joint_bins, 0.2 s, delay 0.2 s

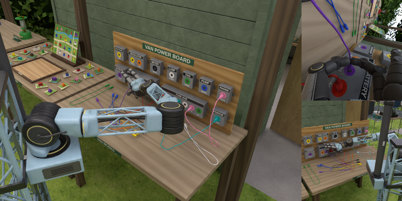R joints 17 90 75 102 -38 18 -69, 571 585 110, -20 89 -41, -21 37 91, 0, tips 0 -17 158, 30 115 165, 0 6 161, -30 114 166. Torso joints 534. Base. Camera 178 -888 985, 29 79 -54, 94 -34 1

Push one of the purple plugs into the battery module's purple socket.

127 129 129 125 128 130 127 0 128 129 127 128 127 129 128 127 127 128 127 129 128 128 128 128
